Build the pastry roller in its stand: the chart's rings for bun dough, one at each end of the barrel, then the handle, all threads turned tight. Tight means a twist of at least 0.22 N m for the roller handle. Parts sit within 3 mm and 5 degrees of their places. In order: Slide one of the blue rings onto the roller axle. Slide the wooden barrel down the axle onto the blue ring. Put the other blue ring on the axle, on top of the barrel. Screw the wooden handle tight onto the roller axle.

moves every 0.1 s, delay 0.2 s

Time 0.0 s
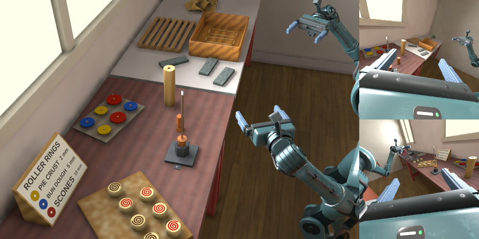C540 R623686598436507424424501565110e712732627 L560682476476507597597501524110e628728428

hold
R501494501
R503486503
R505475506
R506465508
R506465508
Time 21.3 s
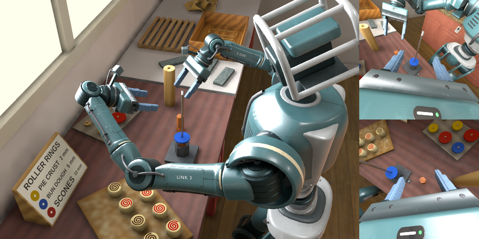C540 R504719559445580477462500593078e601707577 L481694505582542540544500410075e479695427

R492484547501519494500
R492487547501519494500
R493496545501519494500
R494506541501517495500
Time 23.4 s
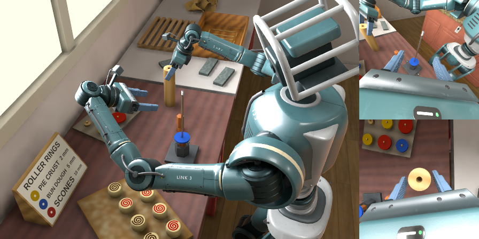C540 R491730597455589506513500599066e585706576 L481694505582542540544500410075e479696427

R500500500
R500500500500500500471
hold
hold
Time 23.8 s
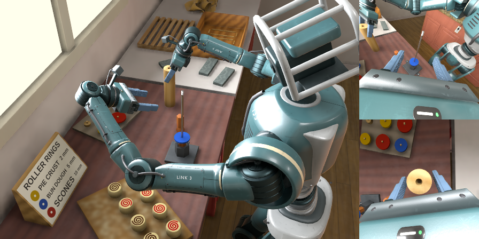C540 R491732597455589506513500599066e585707576 L481694505582542540544500410075e479696427

hold
hold
hold
hold
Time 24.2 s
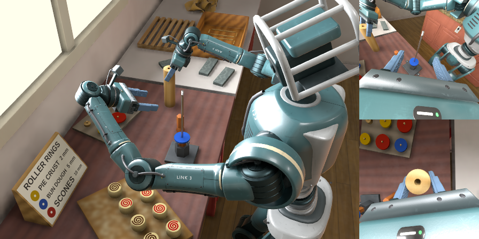C540 R491732597455589506513500599049e585707576 L481694505582542540544500410075e479696427

hold
R500494500
R500486500
R500473498500498500500
R501463496500497500500
R501454493501495501500
R501449491501494501500
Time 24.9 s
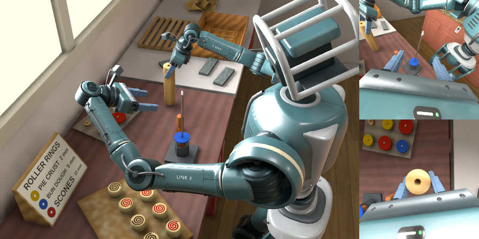C540 R491724596455589505512500599049e583703577 L481694505582542540544500410075e479696427

R502447486500492500500
R503449481500492500500
R504452474500491500500
R505457468500490500500e491479502
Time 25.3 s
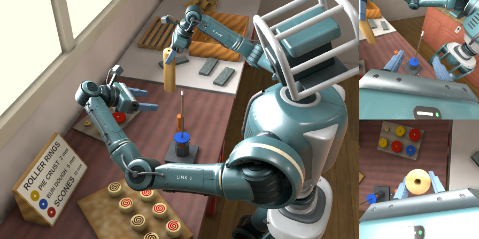C540 R492704591455589501502500600049e578694579 L481694505582542540544500410075e479696427

R505460463500489500500e498471505
R506462460500488500500e503467506
R507463459500488500500e501466504
R507464460499489500500e500465503
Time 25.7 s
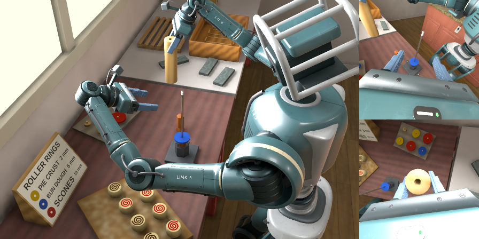C540 R494686578455589495487499599049e576683580 L481694505582542539544500410075e479695427

R507463459499489500500e499465500
R507463459500489500500e495467497
R506462458500488501500e493468495
R507463459500489500500e492468493
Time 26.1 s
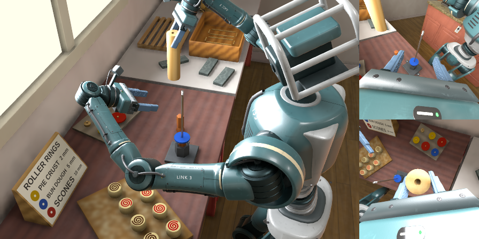C540 R496670560457589487471500596049e575669580 L481694505582542539544500410075e479695427

R507463460500489500500e492466491
R507465459500489500500e491468489
R507471455499489501500e493471489
R508479452500490500500e493475489
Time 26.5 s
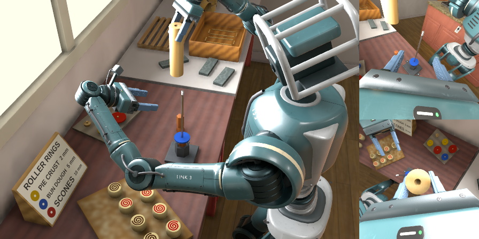C540 R499655543459589480456500590049e572655577 L481694505582542540544500410075e479695427

R508492452500491500500e490485490
R507501456500493500500e489494492
R505508468499496500500e493500496
R504509481499498500500
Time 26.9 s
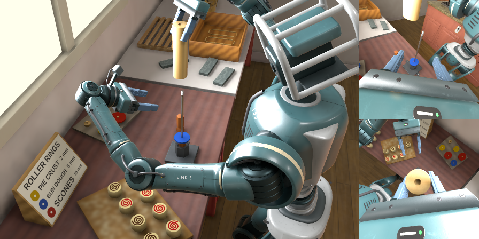C540 R503649523462589475444500583049e568648572 L481694505582542540544500410075e479696427

R502506493500499500500
hold
hold
R500502500
